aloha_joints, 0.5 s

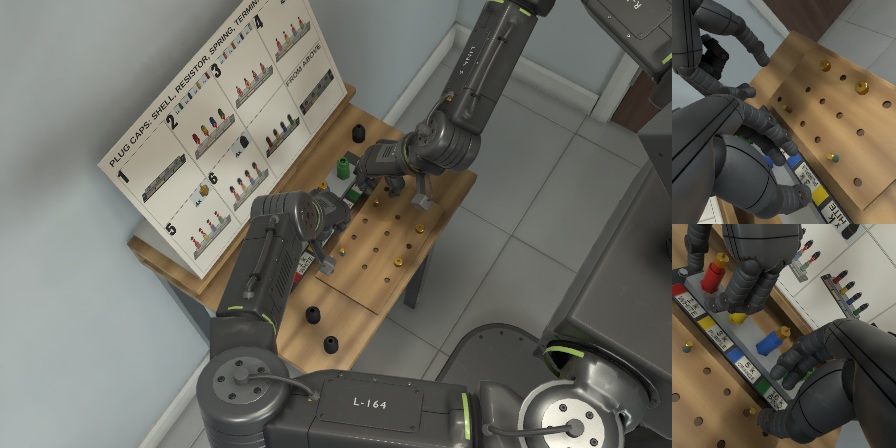R joints 93 30 -123 122 36 -62 102, 437 -58 119, -7 0 -100, 98 20 -7, 25, tips 12 21 105, 20 58 105, 5 58 105, -8 34 55, -18 33 50. L joints 87 32 -114 97 104 -40 -44, 467 53 111, 6 13 -99, 11 98 14, 25, tips 13 -20 105, 20 -58 106, 5 -58 105, -9 -34 55, -18 -33 49. Torso joints 792. Base. Camera 187 399 1189, 24 -32 -92, -83 -56 -2
[1.522, 0.566, -1.989, 1.686, 1.810, -0.696, -0.764, 0.31, 0.013, -0.020, 0.105, 0.020, -0.058, 0.106, 0.005, -0.058, 0.105, -0.009, -0.034, 0.055, -0.018, -0.033, 0.049, 1.616, 0.531, -2.155, 2.121, 0.634, -1.085, 1.773, 0.30, 0.012, 0.021, 0.105, 0.020, 0.058, 0.105, 0.005, 0.058, 0.105, -0.008, 0.034, 0.055, -0.018, 0.033, 0.050, 0.792, 0.000, 0.000, 0.000]

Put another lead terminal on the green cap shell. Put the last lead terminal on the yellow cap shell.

[1.281, 0.637, -1.845, 2.130, 0.641, -0.888, 0.864, 0.32, 0.013, -0.020, 0.105, 0.020, -0.058, 0.106, 0.005, -0.058, 0.105, -0.009, -0.034, 0.055, -0.018, -0.033, 0.049, 1.381, 0.722, -2.224, 2.228, 0.165, -0.907, 1.515, 0.31, 0.012, 0.021, 0.105, 0.020, 0.058, 0.105, 0.005, 0.058, 0.105, -0.008, 0.034, 0.055, -0.017, 0.033, 0.050, 0.791, 0.000, 0.000, 0.000]
